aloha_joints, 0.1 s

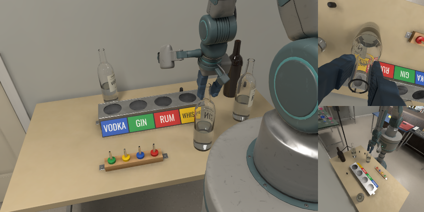R joints -3 33 138 1 -6 5, 444 18 244, 25 1 -97, 5 100 2, 27. Torso joints 364. Base. Camera -203 285 717, 79 -14 -60, -21 -98 -5
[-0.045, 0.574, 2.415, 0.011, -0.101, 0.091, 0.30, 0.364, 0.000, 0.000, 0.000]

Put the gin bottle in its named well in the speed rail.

[-0.045, 0.574, 2.415, -0.005, -0.102, 0.107, 0.00, 0.364, 0.000, 0.000, 0.000]
